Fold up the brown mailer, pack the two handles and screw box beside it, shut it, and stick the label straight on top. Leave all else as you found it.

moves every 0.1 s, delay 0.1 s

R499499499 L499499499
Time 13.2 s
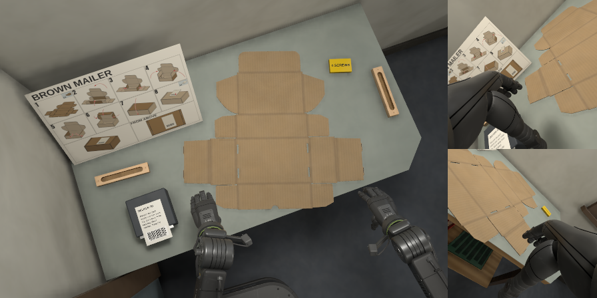C579 R601807264500600500473500596080t513490603i518589604m503590605r489590602l476588586e636748174 L493794262500600500527500404081t513510603i518411604m503410605r489410602l476412586e483768167

B502497499
B507489495
B514478490
B520467484
B525458480
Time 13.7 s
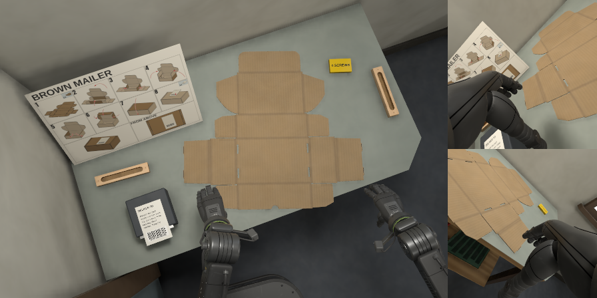C579 R607806267500600500475500597080t513490603i518589604m503590605r489590602l476588586e640748177 L499793267500600500525500403081t513510603i518411604m503410605r489410602l476412586e486768172

B530451477
B533446475
B534444474
B534444474
B532446475
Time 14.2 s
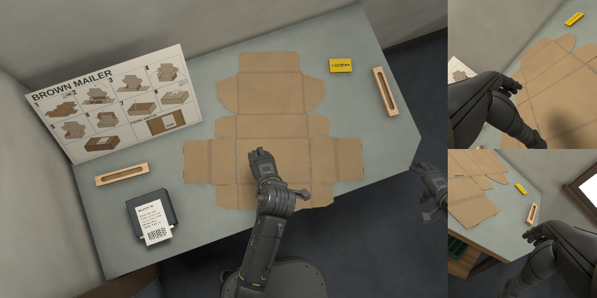C579 R641807283500600500484500599080t513490603i518589604m503590605r489590602l476588586e664748189 L534794293500600500516500401081t513510603i518411604m503410605r489410602l476412586e510768197

B529450477
B526458480
L498499497 B521467484
B514477489
B507488494
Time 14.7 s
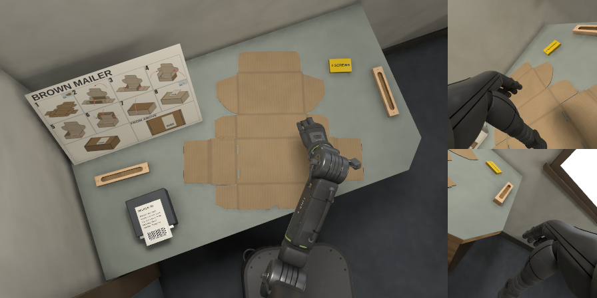C579 R672808294500600499491500600080t513490603i518589604m503590605r489590602l476588586e689748199 L565794312500600499509499400081t513510603i518411604m503410605r489410602l476412586e537768220

hold
hold
hold
hold
hold
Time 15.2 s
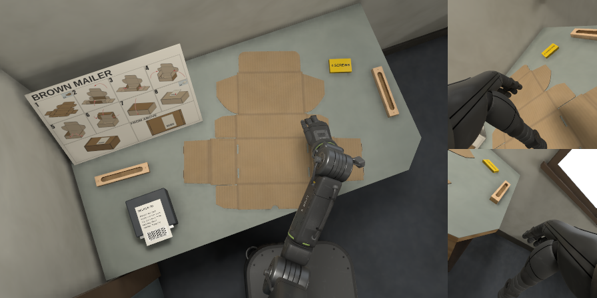C579 R672807294500600500491500600080t513490603i518589604m503590605r489590602l476588586e690748199 L565793311500600500508500400081t513510603i518411604m503410605r489410602l476412586e538768221

hold
hold
hold
hold
R499505499e500506501 L499505499e501505501
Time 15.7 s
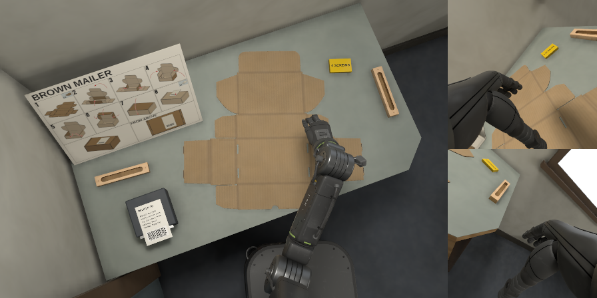C579 R672807294500600500491500600080t513490603i518589604m503590605r489590602l476588586e690748199 L566794312500600500508500400081t513510603i518411604m503410605r489410602l476412586e538768221

R500514500e500514501 L500514500e501514501
R500523499e500523501 L500523499e500522501
R499529499e499528501 L500529499e500527500
R499530499e499529501 L499530499e500528500
R499527499e500528501 L499528499e500528500
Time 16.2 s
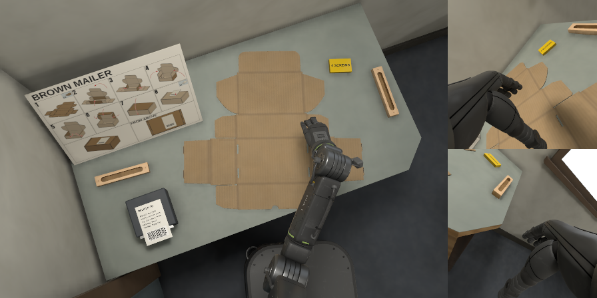C579 R672817294500600500491500600080t513490603i518589604m503590605r489590602l476588586e690757199 L566803312500600500508500400081t513510603i518411604m503410605r489410602l476412586e538776221

R499519499e501523500 L499520499e501524501
Le501515502
hold
hold
hold
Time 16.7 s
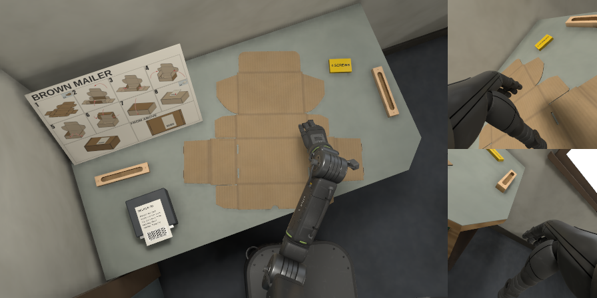C579 R672821294500600500491500600080t513490603i518589604m503590605r489590602l476588586e690762199 L566808312500600500508500400081t513510603i518411604m503410605r489410602l476412586e538782221

R479500505499500500500 L478504500499501500500e476501503
R460501510499501500500 L458509500e459502502
R443501514498501500500 L440512501498501500500e440500503
R436501515498502500500 L435513501498501499500e433495503
R436501515 L434513501497502499500e437492501
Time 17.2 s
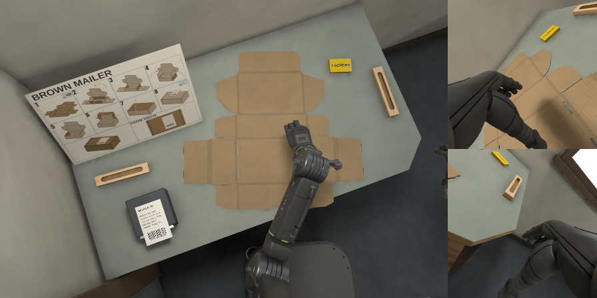C579 R657822298500600497493503600080t513490603i518589604m503590605r489590602l476588586e682770204 L550811312500600498507498400081t513510603i518411604m503410605r489410602l476412586e522782222

R437500516498502500500 L435513501e448491498
R438500516 L436513500497502500500
R437500516498501500500 L436513500497501500500
R437501515498501500500 L435513501497501500500
R437501515498501500500 L435513501498501500500
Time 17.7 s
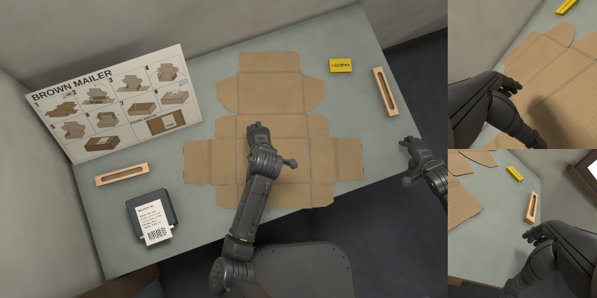C579 R634823304500600495495505600080t513490603i518589604m503590605r489590602l476588586e668778213 L527816312500600494505494400081t513510603i518411604m503410605r489410602l476412586e506780220

R437501515498501500500 L435513501498502500500
R437501516498501500500 L436512501498502500500
R437501516498502500500 L436512501498502500500
R437500516498502500500e463498535 L439512501498501500500
R438500515e473491541 L456508500
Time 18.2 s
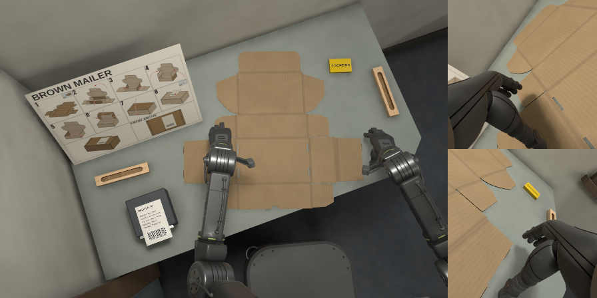C579 R608824310500600491497509600080t513490603i518589604m503590605r489590602l476588586e649783224 L500822313501600491502491400081t513510603i518411604m503410605r489410602l476412586e494775219

R442500514499501500500e481485544 L476504499
R460500510e486487533
R479500505e492492519
hold
hold
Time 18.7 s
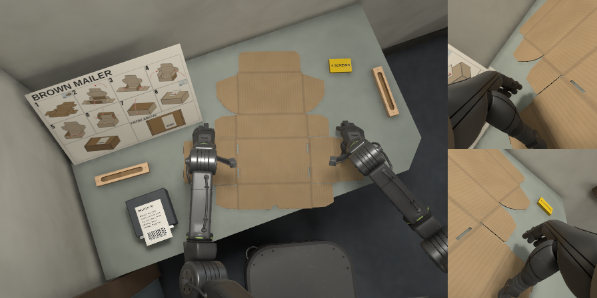C579 R590824315501599490498510599080t513490603i518589604m503590605r489590602l476588586e640779238 L491824313501599490502490401081t513510603i518411604m503410605r489410602l476412586e489772220

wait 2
L501499500
hold
R502499498
hold
L501499499
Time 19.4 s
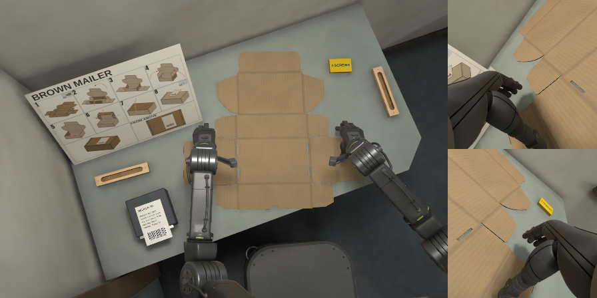C579 R590824315500599490498510599080t513490603i518589604m503590605r489590602l476588586e640779238 L491824313500599490502490401081t513510603i518411604m503410605r489410602l476412586e489772220

hold
hold
R500513498e503497505 L501513499
R500526498e503497505 L501525499500501500500
R500530498500501500500e501498504 L501529499
R501523498e498500502 L501523499
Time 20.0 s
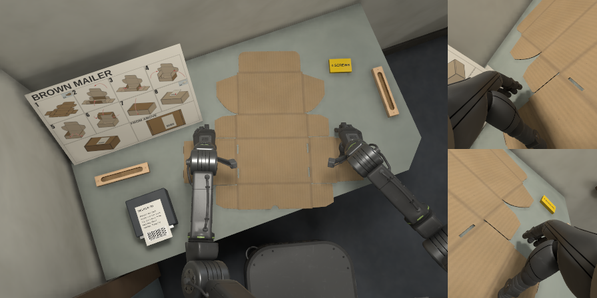C579 R589830314500599490498510599080t513490603i518589604m503590605r489590602l476588586e641778239 L491830313501599490501490401081t513510603i518411604m503410605r489410602l476412586e491773221

R501513499e497500501 L501513499
Re498500500
R500501499
hold
hold
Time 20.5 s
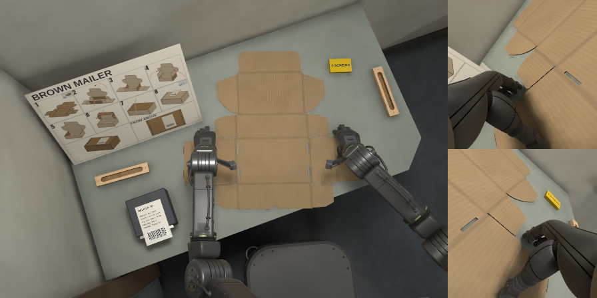C579 R589833314500600490499510600080t513490603i518589604m503590605r489590602l476588586e641779239 L491833313500600490501490401081t513510603i518411604m503410605r489410602l476412586e492773221

R500502499 L501502499
R501504499 L501504499
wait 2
Lm500501501
hold
Rm500500501
L500503499498500500500
R500502497 L501502497
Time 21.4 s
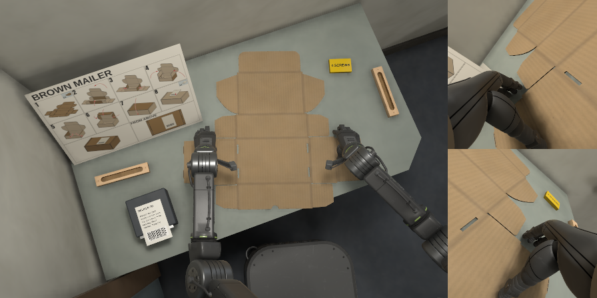C579 R590834314500600491499509600080t513490603i518589604m503590605r489590602l476588586e640779239 L491834313500600491501491400081t513510603i518411604m503410605r489410602l476412586e492773221

R499501494m500500501 L502500493
R500500491498499500500 L504500488498499500500
R503500491498497500500 L507500483498498500500
R508500491498496500500m501496502 L510500478499496500500m501505502
R512500492499495500500 L513500474499495500500
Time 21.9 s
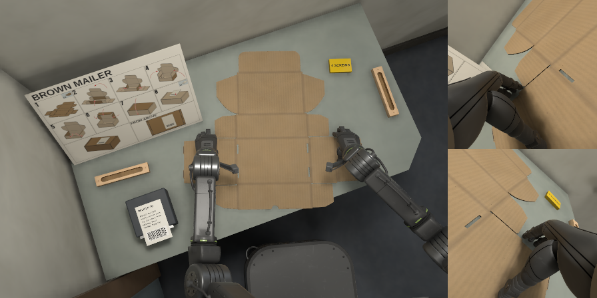C579 R590833312501600491497509600080t513490603i518589604m504593605r489590602l476588586e642779237 L493833309500600490503490401081t513510603i518411604m503408605r489410602l476412586e492775216

R514501491499494500500m500494502 L515500470499493500500m501505502
R516501491499493500500m500494501 L517501468499493500500m501505501
R516501491499492500500 L519501465499492500500
R518501491499491500500m499495500 L520501463499492499500m500505500
R518501490499491500500 L521501461499491499500
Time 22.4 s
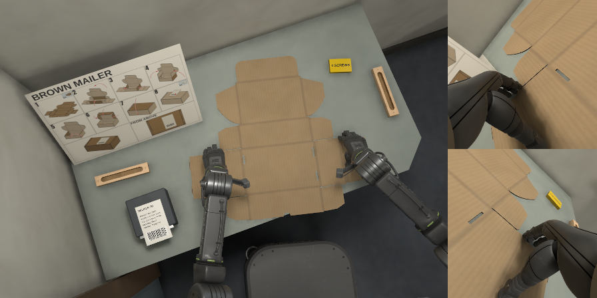C579 R595833309501600491488509599080t513490603i518589604m505590606r489590602l476588586e648779235 L499833298501600491512491401081t513510603i518410604m503410606r489410602l476412586e493778206

R518501489499491500500 L523501460499491499500
R517501489499491500500 L523500459499491500500
R517501489499491500500m499498500 L523500460498491500500m501503501
R516501489499491500500 L523500461498491500500
R515501490499492500500 L523500462499491500500
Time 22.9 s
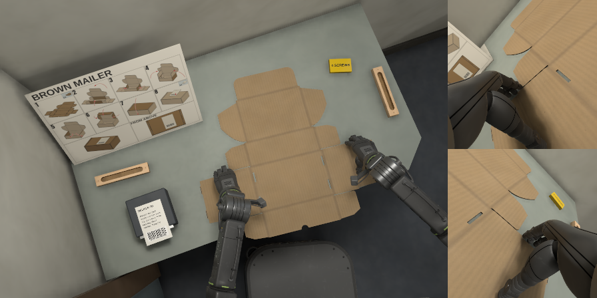C579 R602833305503600491475510596080t513490603i518589604m504588605r489590602l476588586e657778232 L508833282502600491524490403081t513510603i518411604m503412606r489410602l476412586e498781191

R514501490499492500500m499499500 L522501464499492500500m501502500
R513501491499493500500 L520501466499493500500
R512501491499493500500m499499501 L518501470499494499500m500501500
R510501492499494500500 L517500474499494499500
R508501494 L513500480
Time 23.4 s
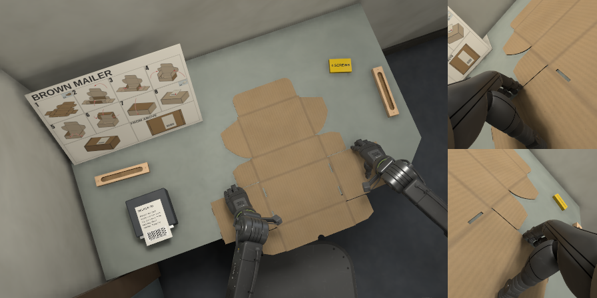C579 R607833302503600491465510593080t513489603i517590604m503590605r489590602l476588586e665776230 L516833269503600491534490407081t513511603i518411604m504411605r489410602l476412586e506782178

R505501496 L508500488499497500500
R501495499500497501500 L508495495500499500500
R498485504502495502500m500496501 L514484501501499500500
R495479508505492505500 L528480504502500501500m500500501
R494480510507488509500m501501500 L544485505503500501500m500499500e526508506
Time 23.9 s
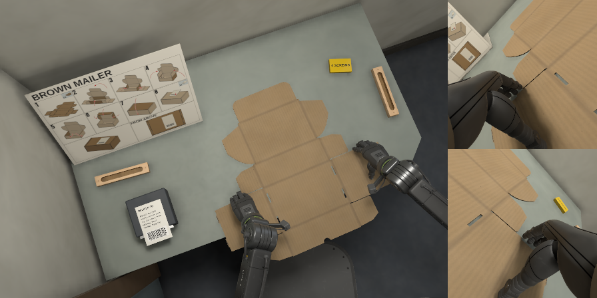C579 R608830302502600493459507591080t513489603i518589604m503587606r489590602l476588586e668774231 L523830266504600491538491408081t513511603i518411604m503412606r489410602l476412586e512782174

R493487510509485511500m501502499 L557493505504500502500m500498500e535508507
R493491510510484512500 L563498505505500502500
R492493511510483512500 L566500505505500502500
R492494511510483512500 L566501505505500502500
R492494511510483513500 L555501504505500501500
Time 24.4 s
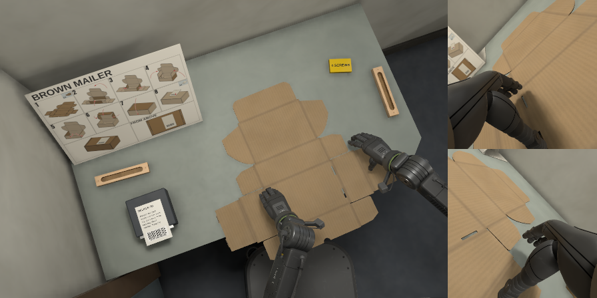C579 R605826307488599503441490580080t513489603i518589604m504589605r489590602l476588586e673770232 L545828268501600497538497408081t513511603i518411604m503410606r489410602l476412586e524785176

R492494511511483513500 L534500502
R492494510511484513500
R493494511510484512500
R493495513510485512500e495495514 L500500499
R493494514510485512500
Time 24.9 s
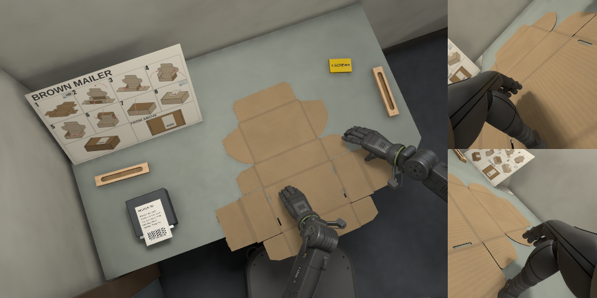C579 R601824312467594512427466559080t513489603i518589604m504589605r489590602l476588586e676762242 L556829269500600500538500407081t513511603i518411604m503410606r489410602l476412586e534785178

R491494513511484513500
R491493511511483513500
R491494511512483513500
R491494511511483513500
R491495512511483513500
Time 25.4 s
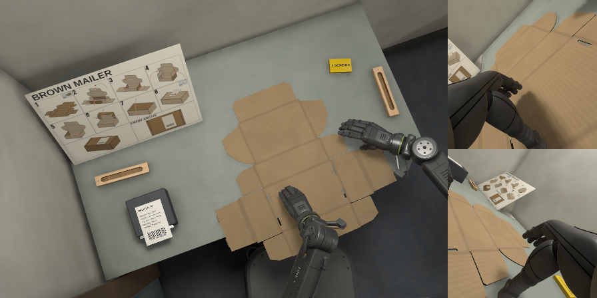C579 R597822317449585515424448538080t513489603i518589604m504589605r489590602l476588586e667769241 L556829269500600500538500407081t513511603i518411604m503410606r489410602l476412586e534785178

R491494512511483512500
R492495509509486510500
R494496505506492506500
hold
hold
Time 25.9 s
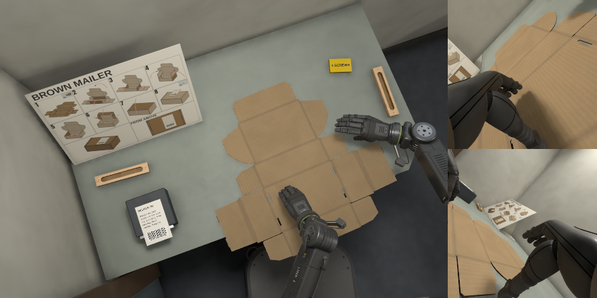C579 R594820321434574514427433516080t513489603i518589604m504589605r489590602l476588586e652769250 L556829269500600500538500407081t513511603i518411604m503410606r489410602l476412586e534785178

hold
R500499499500500500500
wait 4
R499499499
R498499498 L499499498
hold
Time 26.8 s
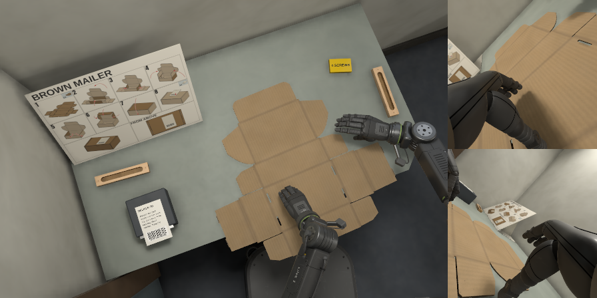C579 R594820321434574514427433515080t513489603i518589604m504589605r489590602l476588586e652769250 L556829269500600500538500407081t513511603i518411604m503410606r489410602l476412586e534785178

hold
hold
hold
L499505500
L498511501
L497515501
